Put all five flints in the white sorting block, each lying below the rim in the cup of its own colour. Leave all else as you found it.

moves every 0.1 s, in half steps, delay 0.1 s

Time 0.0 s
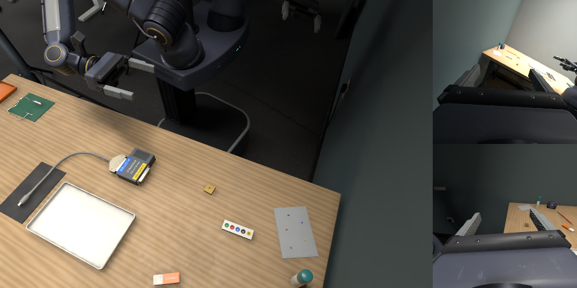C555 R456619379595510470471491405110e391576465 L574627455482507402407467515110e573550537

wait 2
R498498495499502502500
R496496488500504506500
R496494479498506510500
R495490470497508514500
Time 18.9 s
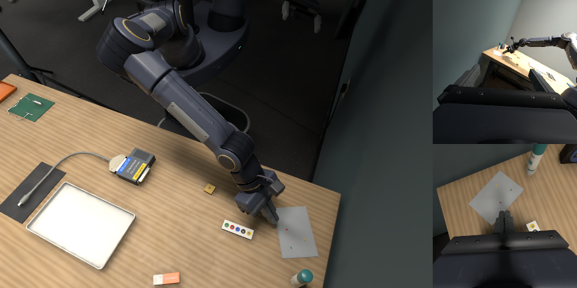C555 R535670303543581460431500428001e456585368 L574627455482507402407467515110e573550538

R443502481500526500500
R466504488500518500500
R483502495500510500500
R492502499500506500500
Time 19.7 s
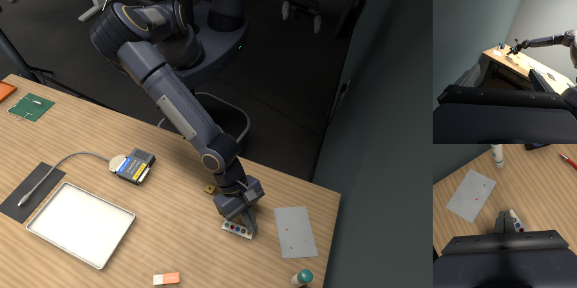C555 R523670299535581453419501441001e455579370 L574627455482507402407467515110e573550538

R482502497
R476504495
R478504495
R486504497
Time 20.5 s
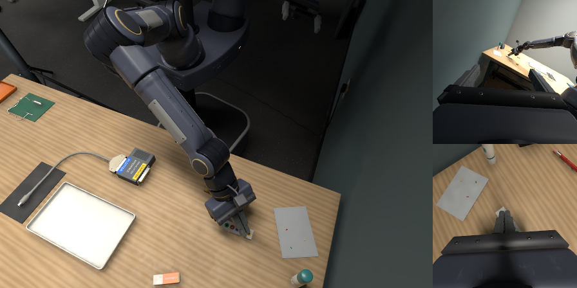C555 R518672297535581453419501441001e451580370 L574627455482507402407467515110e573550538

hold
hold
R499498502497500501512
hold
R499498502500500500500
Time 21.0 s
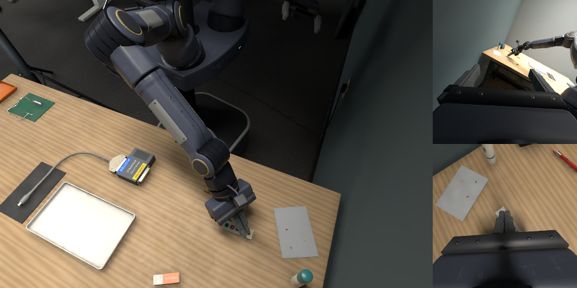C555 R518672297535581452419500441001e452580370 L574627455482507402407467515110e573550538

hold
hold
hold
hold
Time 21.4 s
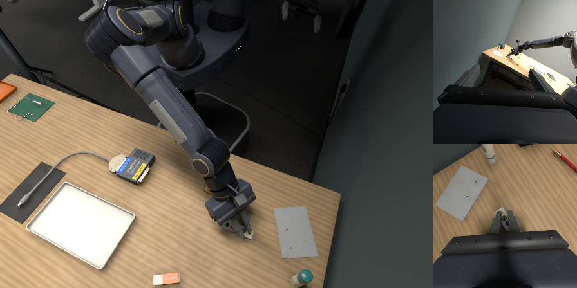C555 R518672297535581452419500441013e452580370 L574627455482507402407467515110e573550538

hold
hold
hold
hold
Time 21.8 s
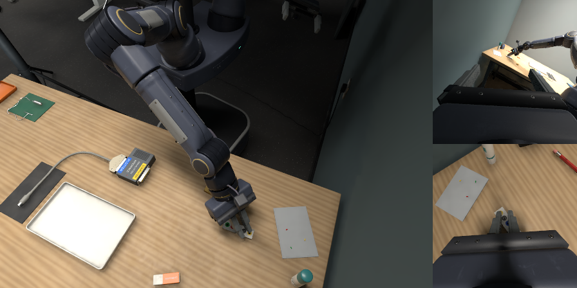C555 R518672297535581452419500441013e452580370 L574627455482507402407467515110e573550538

hold
R504490502
R510482497500502500500
R527480492498504499500
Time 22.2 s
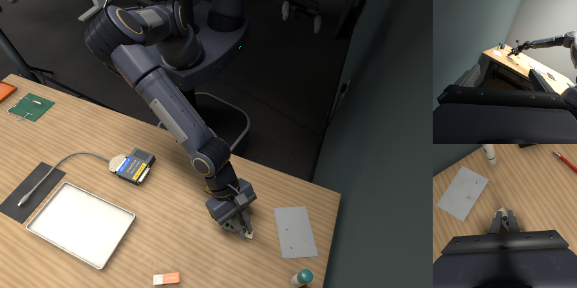C555 R519672297535581452419500441013e452580370 L574627455482507402407467515110e573550538

R545484486498506499500
R564492481498508499500
R578500474498508499500
R580506474498508499500
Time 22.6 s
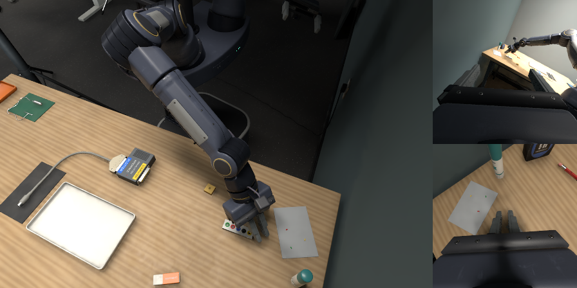C555 R531669293533580450416500445013e460581369 L574627455482507402407467515110e573550538

R570508477498508499500
R557510482498508499500
R539512488498508499500
R522508494
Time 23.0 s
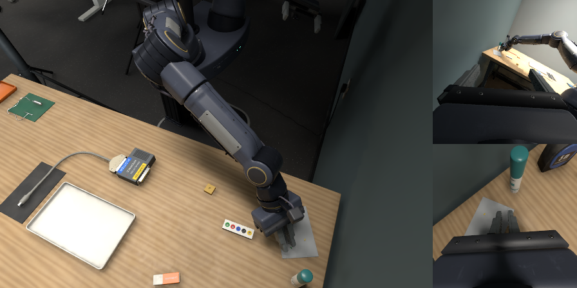C555 R544672288530580448413500450013e474590366 L574627455482507402407467515110e573550538

R512506498498502499500
R504504500
R500502500
R497500501
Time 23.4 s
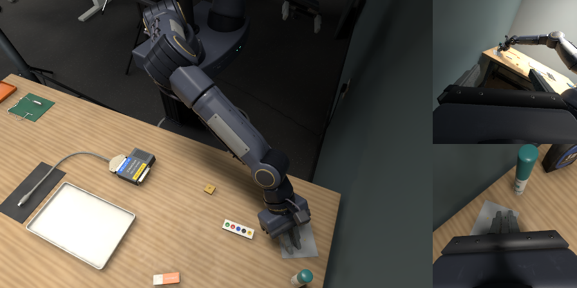C555 R548674287529579447412500452013e478593366 L574627455482507402407467515110e573550538

hold
R499500502
hold
hold
R499498502500500500487
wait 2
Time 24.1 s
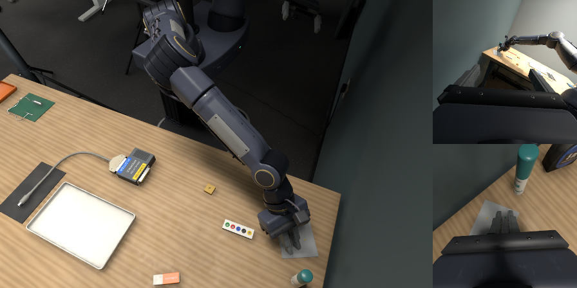C555 R548674287529579446412500452013e478593366 L574627455482507402407467515110e573550538

hold
hold
hold
hold
hold
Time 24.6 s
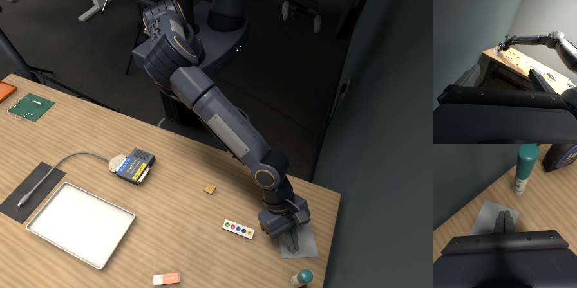C555 R548674287529579447412500452001e478593366 L574627455482507402407467515110e573550538

hold
R495490502500504500500
R487482505500506500500
R471480512498512499500
R451484519500516500500
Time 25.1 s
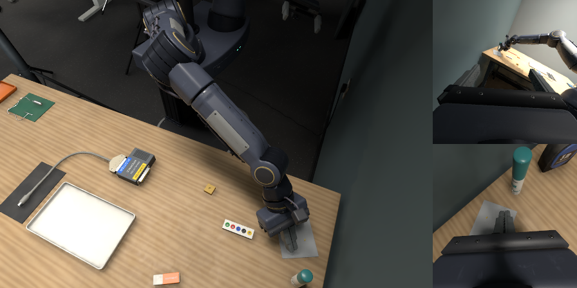C555 R546672287528579446411500454001e478591366 L574627455482507402407467515110e573550538

R433486527500518500500
R418488531500520500500
R410490534500520500500
R413496533500520500500
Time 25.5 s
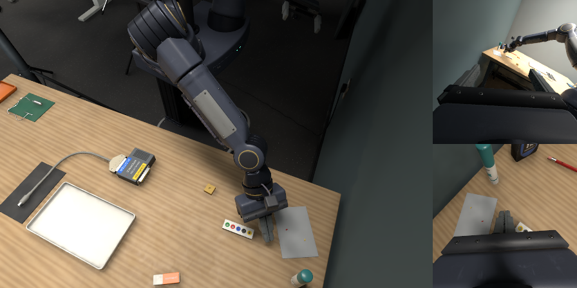C555 R530669293519579442405500469001e473578371 L574627455482507402407467515110e573550538

R415500532500520500500
R425502530502520501500
R439504522502520501500
R455508516500516500500
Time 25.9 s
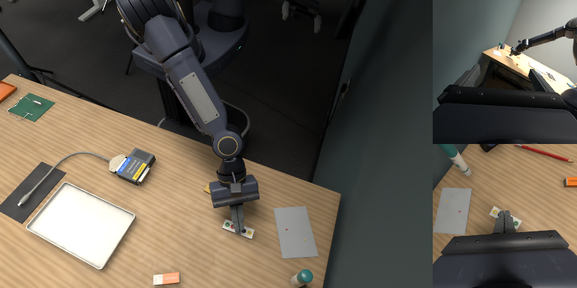C555 R513670300510579440401500483001e469569376 L574627455482507402407467515110e573550538

R474508511500512500500
R486504507500508500500
R494502504
hold
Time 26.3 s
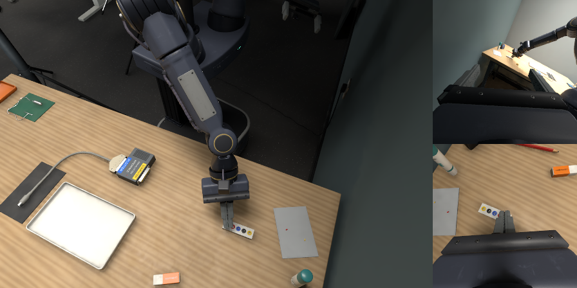C555 R508671301506579439400500491001e469567377 L574627455482507402407467515110e573550538

hold
hold
R499500502
R499502502
R499502502
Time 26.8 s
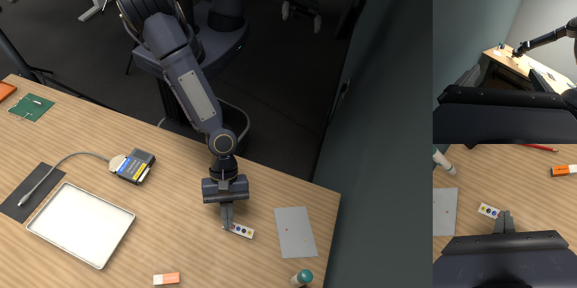C555 R507672301506579439400500491001e469567377 L574627455482507402407467515110e573550538

R499502502
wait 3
R499498502500500500512
hold
hold
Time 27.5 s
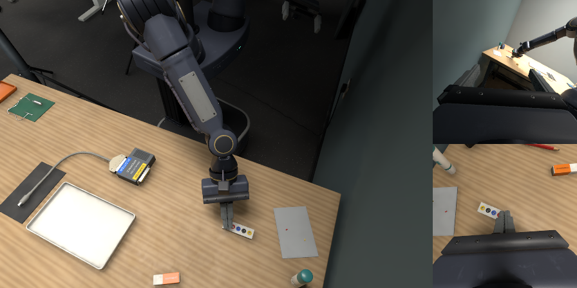C555 R508672301506579439400500491001e470568377 L574627455482507402407467515110e573550538

hold
hold
hold
hold
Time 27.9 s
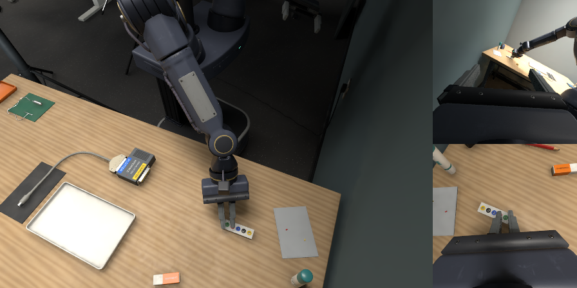C555 R508672301506579439400500491013e470568377 L574627455482507402407467515110e573550538

hold
R502490501500502500500
R509484499500506500500
R528482496500510500500
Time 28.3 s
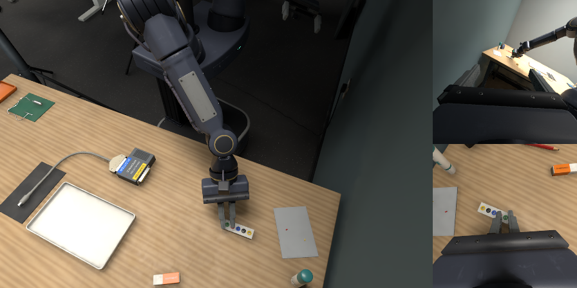C555 R508672301505579439400500491013e470567377 L574627455482507402407467515110e573550538

R546484493500514500500
R564490487500518500500
R578496484500518500500
R584498485500518500500
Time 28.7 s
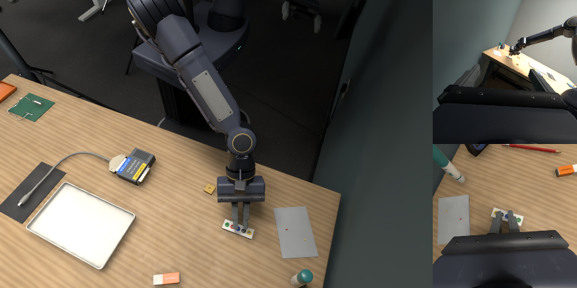C555 R517669299499579439400500502013e476570376 L574627455482507402407467515110e573550538

R586498486498518499500
R587500484498518499500
R585502483500516500500
R580506485500516500500
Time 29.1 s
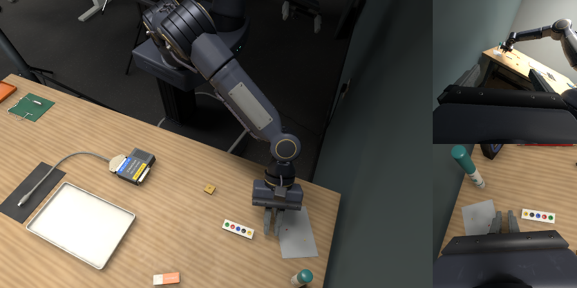C555 R536669295491579440401500516013e490581374 L574627455482507402407467515110e573550538

R571510486497518501500
R554510490497516501500
R540512493498514499500
R522508494498510499500
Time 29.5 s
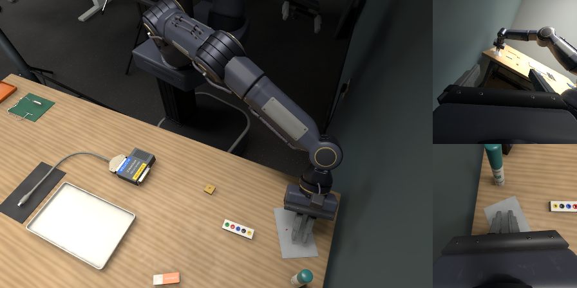C555 R552672292482579442404499528013e506599375 L574627455482507402407467515110e573550538

R511506500498506499500
R504502502
R498502499
R498502499500500500500
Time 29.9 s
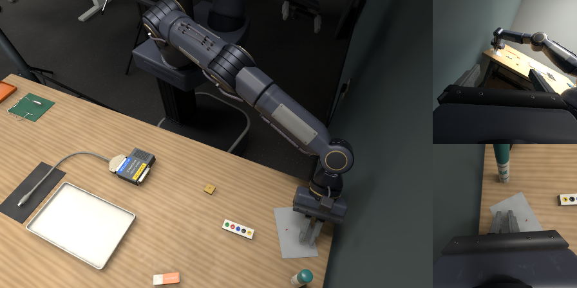C555 R556673292480579442406500533013e512607377 L574627455482507402407467515110e573550538

R497502501
hold
hold
hold
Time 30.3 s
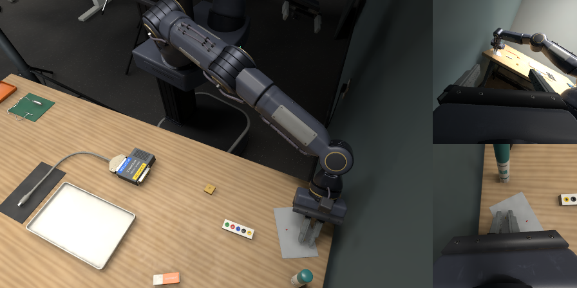C555 R556674291480579442406500533013e512608377 L574627455482507402407467515110e573550538

hold
hold
R495500502
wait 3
R497500501500500500487
hold
hold
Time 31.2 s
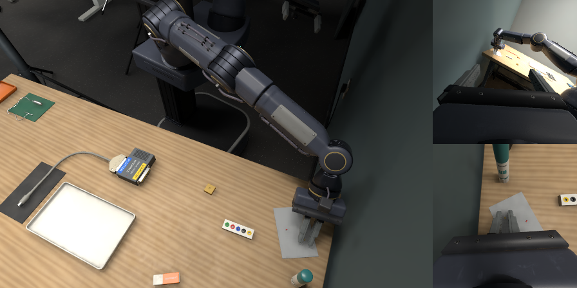C555 R555674291480579442406500533013e512608377 L574627455482507402407467515110e573550538

hold
hold
hold
hold
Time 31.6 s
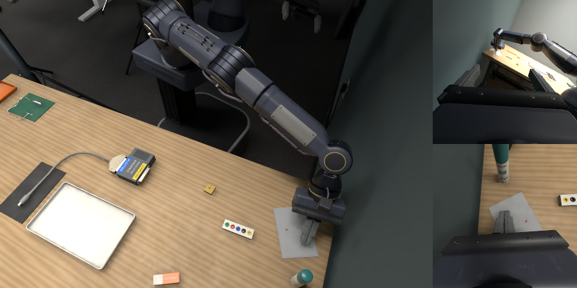C555 R555674291480579442406500533001e511608377 L574627455482507402407467515110e573550538

hold
R493492501
R486484503
R465478505500498500500
R444480510500496500500
